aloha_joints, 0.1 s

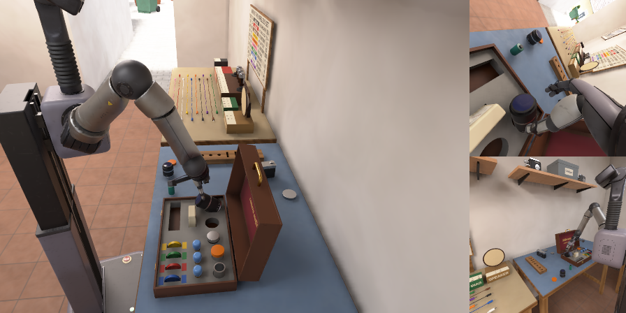R joints 148 27 -19 121 -124 33 18, 406 -228 122, 20 -6 -98, 26 97 0, 70, tips 13 -2 105, 20 80 106, 5 80 105, -9 34 55. Torso joints 833. Base. Camera 194 -1010 803, 32 77 -56, 93 -36 4
[2.582, 0.476, -0.325, 2.106, -2.158, 0.576, 0.323, 0.86, 0.013, -0.002, 0.105, 0.020, 0.080, 0.106, 0.005, 0.080, 0.105, -0.009, 0.034, 0.055, 0.833, 0.000, 0.000, 0.000]

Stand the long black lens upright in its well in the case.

[2.500, 0.561, -0.286, 2.074, -2.132, 0.527, 0.235, 0.75, 0.013, 0.004, 0.105, 0.020, 0.079, 0.106, 0.005, 0.078, 0.105, -0.009, 0.034, 0.056, 0.833, 0.000, 0.000, 0.000]
